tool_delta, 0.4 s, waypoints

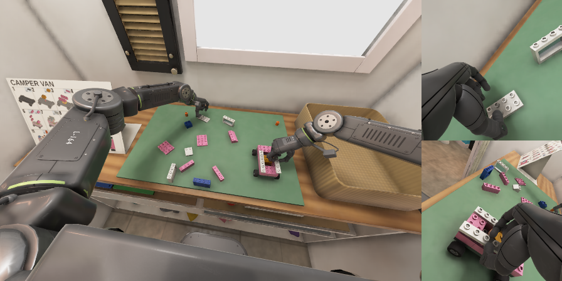R 245 463 268, -1 99 -13, -99 0 12, 5, tips 14 26 90, 15 50 92, 5 38 52, -9 36 47, -18 35 43. L -40 491 570, 12 99 -8, -56 0 -83, 23, tips 13 -15 91, 13 -64 92, 5 -37 62, -8 -33 55, -18 -32 50. Base. Head 8 51. Camera 539, 0 78 62, 100 0 0

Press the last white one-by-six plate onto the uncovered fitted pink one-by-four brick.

R498501506502505504495t501507497i501493496m500500500r500500500l500500500 L500500500t500500500i500499501m500500500r500499499l500500500 B500500500 E499500
